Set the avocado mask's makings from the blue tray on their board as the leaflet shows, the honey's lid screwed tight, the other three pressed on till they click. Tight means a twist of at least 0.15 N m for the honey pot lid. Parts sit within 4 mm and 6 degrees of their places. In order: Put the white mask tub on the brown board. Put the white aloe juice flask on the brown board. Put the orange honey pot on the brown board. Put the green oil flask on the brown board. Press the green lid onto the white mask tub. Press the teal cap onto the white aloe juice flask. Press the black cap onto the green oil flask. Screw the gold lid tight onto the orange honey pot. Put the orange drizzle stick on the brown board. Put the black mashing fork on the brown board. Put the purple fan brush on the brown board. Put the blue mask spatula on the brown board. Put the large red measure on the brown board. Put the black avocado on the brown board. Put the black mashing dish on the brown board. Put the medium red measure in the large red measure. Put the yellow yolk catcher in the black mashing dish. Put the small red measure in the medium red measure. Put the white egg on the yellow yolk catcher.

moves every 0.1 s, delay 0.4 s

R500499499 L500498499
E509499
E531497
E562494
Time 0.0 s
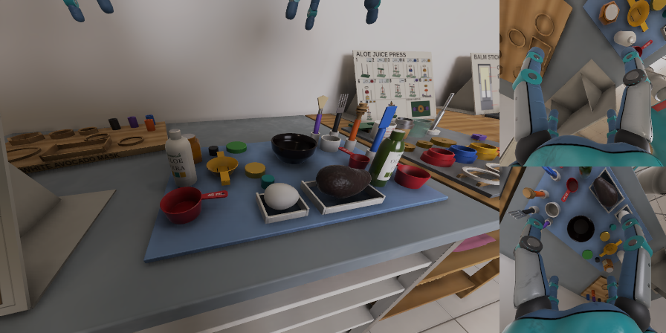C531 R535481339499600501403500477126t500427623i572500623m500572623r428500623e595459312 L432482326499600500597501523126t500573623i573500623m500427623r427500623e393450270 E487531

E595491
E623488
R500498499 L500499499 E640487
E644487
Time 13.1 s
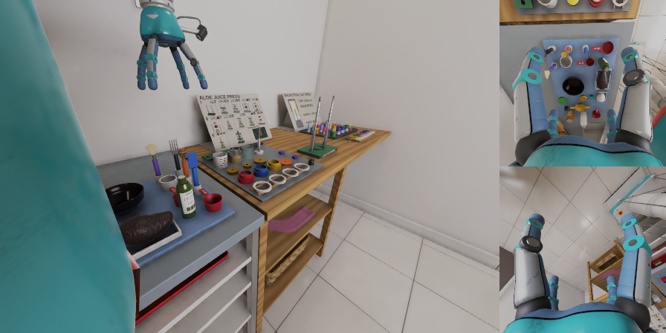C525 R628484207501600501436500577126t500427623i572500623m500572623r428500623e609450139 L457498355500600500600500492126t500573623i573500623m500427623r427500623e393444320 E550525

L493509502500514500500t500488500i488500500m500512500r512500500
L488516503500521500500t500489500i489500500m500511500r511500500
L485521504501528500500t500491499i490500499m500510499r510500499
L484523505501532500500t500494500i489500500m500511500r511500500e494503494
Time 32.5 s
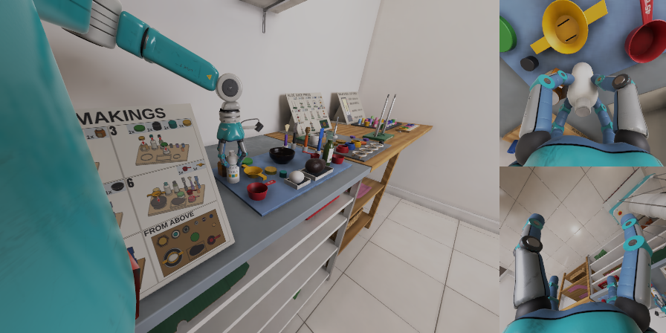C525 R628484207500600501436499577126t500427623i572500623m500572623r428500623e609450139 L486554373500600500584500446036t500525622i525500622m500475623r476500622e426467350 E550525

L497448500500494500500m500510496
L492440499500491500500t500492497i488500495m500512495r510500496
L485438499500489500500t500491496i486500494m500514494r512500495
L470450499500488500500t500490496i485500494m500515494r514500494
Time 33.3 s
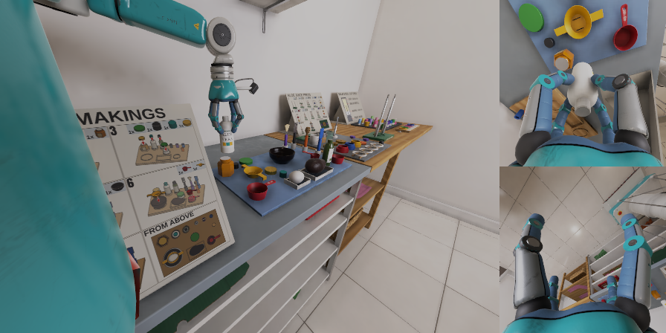C525 R628484207500600501436499577126t500427623i572500623m500572623r428500623e609450140 L479522373500600500592500461036t500525622i525500622m500475623r476500622e415455343 E550525

L435507499500490501500e471490466
L435509499500490500500
L435511500500490500500
L435512499500490501500
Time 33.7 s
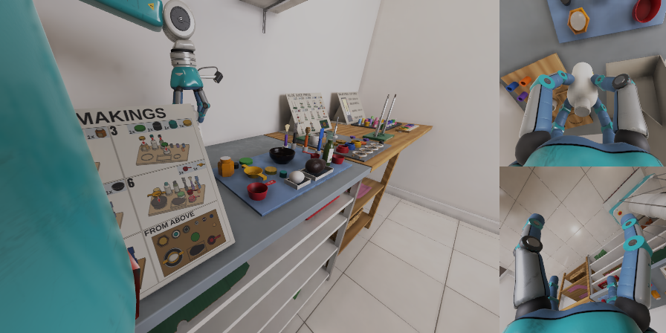C525 R628484207500600501436499577126t500427623i572500623m500572623r428500623e609450140 L452521373500600500597500475036t500525622i525500622m500475623r476500622e399447328 E550525

L435513499500490501500
L435513499500490500500e490498482
L436512499500490500500e491501486
L436512499501490500500e493503491
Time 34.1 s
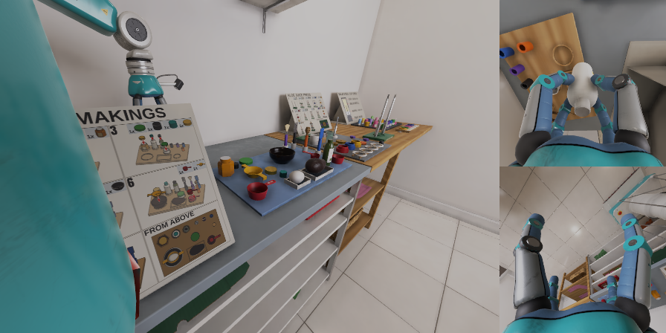C525 R628484207500600501436499577126t500427623i572500623m500572623r428500623e609450140 L425526372500600500599500490036t500525622i525500622m500475623r476500622e390443316 E550525

L435512500501490500500
L437512500500490500500
L438512499500490501500
L446510499500492501500
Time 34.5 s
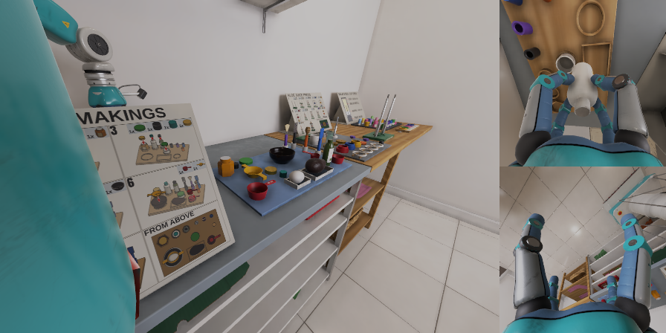C525 R628484207500600501436499577126t500427623i572500623m500572623r428500623e609450140 L397532372500600500600500505036t500525622i525500622m500475623r476500622e387443309 E550525

L458507499500494500500
L474504500500496500500
L488500500
hold
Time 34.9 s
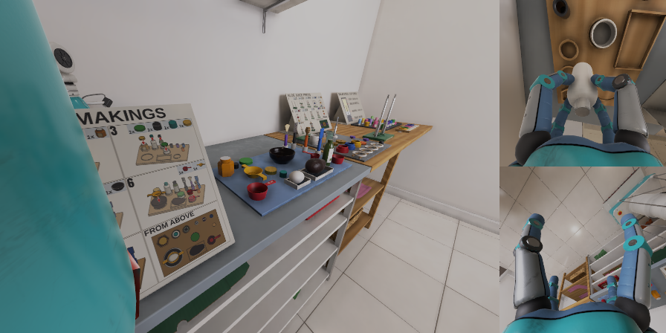C525 R628484207500600501436499577126t500427623i572500623m500572623r428500623e609450140 L371538371500600500598500519036t500525622i525500622m500475623r476500622e386447311 E550525

hold
hold
L501508499e499504499
L502517498501499501500
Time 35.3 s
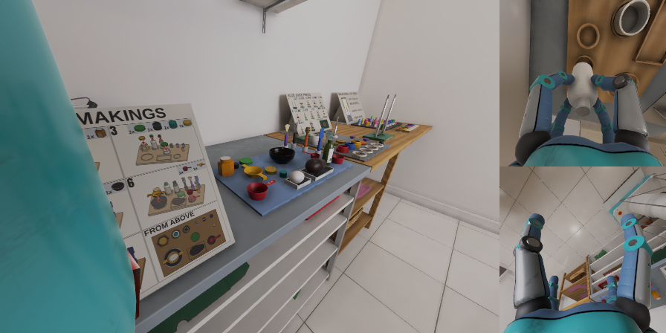C525 R628484207500600501436499577126t500427623i572500623m500572623r428500623e609450140 L364539371500600500597500522036t500525622i525500622m500475623r476500622e386449313 E550525

L502520498i485501494m501515494r513501495
L501518499
L500514500i485501494m501515494r513501495
L500509500i485501494m501515494r513501495
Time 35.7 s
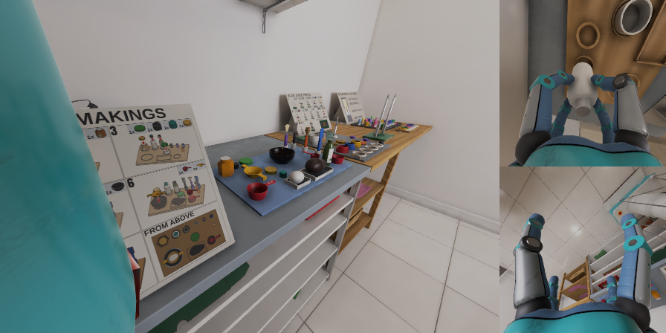C525 R628484207500600501436499577126t500427623i572500623m500572623r428500623e609450140 L364543371499600500597500523036t500525622i525500622m500475623r476500622e386451314 E550525

L500504499i485501494m501515494r513501495
Li485501494m501515494r513501495
Li485501494m501515494r513501495
Li485501494m501515494r513501495
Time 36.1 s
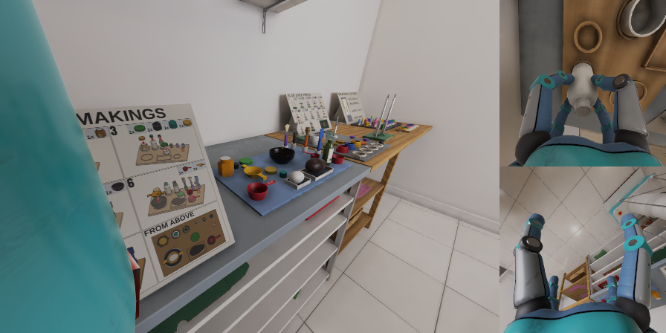C525 R628484207500600501436499577126t500427623i572500623m500572623r428500623e609450139 L365550371499600500597501523036t500525622i525500622m500475623r476500622e388453317 E550525

Lt500493497i489501496m501511496r510501496
Lt500497499i496500499m500504499r504500499
Lt500501500i501500500m500499500r499500500
Lt500502500i502500500m500498500r498500500
